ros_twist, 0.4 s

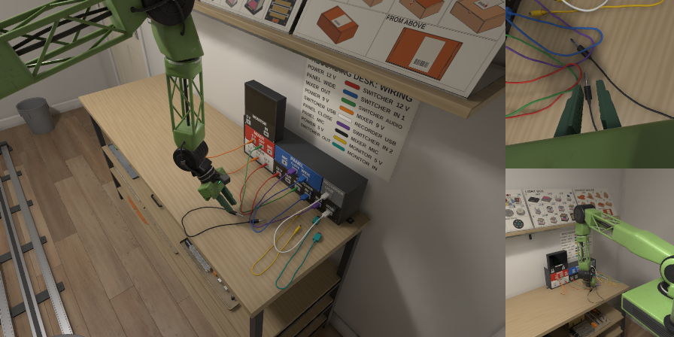R 826 -36 862, 33 -47 -82, -82 -58 0, 23. Base. Camera 471 -699 1676, 42 64 -65, 84 -54 1

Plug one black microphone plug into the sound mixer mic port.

twist: {linear: {x: 0.008, y: 0.026, z: -0.006}, angular: {x: 0.00, y: 0.00, z: -0.15}}
gripper: {position: 0.023}
cmd_vel: {linear: {x: 0.000, y: 0.000}, angular: {z: 0.000}}
